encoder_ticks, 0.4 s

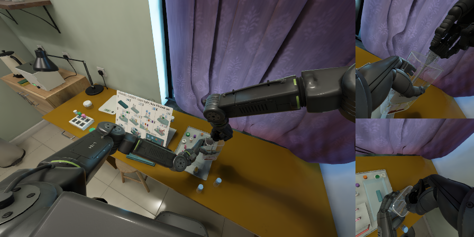R joints 111 12 -128 103 93 -75 153, 473 -70 1053, -8 22 -97, 33 -91 -24, 27, tips 12 20 104, 20 60 105, 5 60 105, -9 35 47, -18 35 43. L joints 55 26 -112 96 126 48 20, 470 -74 962, 21 -95 -25, -98 -20 -4, 43, tips 14 -15 105, 17 -71 107, 3 -70 106, -11 -69 102, -23 -70 92. Torso joints 862. Base. Head 14 49. Camera 131 19 1529, 64 16 -75, 25 -97 0
3309,2190,586,3215,3110,1198,3793,27,12,20,104,20,60,105,5,60,105,-9,35,47,-18,35,43,2678,2341,770,3135,3480,2596,2277,43,14,-15,105,17,-71,107,3,-70,106,-11,-69,102,-23,-70,92,862,0,0,2048,2212,2601

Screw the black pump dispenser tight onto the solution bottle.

3312,2202,586,3231,3083,1215,3723,28,12,19,104,20,61,105,5,60,106,-9,35,47,-18,35,43,2678,2341,770,3135,3479,2597,2277,29,15,-47,94,17,-63,107,4,-53,103,-11,-65,101,-24,-69,92,862,0,0,2048,2210,2601
